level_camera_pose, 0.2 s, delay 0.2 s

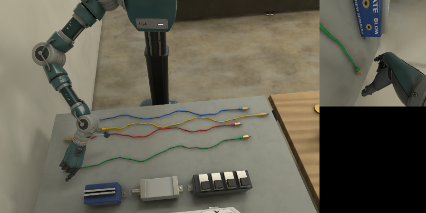R -426 842 242, -72 68 -13, 18 0 -98, 71, tips 15 -12 123, 15 105 124, 6 44 74, -10 40 66, -21 39 60. Base. Camera 910, -3 85 53, 100 4 0
R393711310428568487518500402071t500500500i500500500m500500500r500500500l500500500 B500500500

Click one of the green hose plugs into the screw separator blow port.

R394714311428568487518500402046t500517501i500484501m500500501l500500501
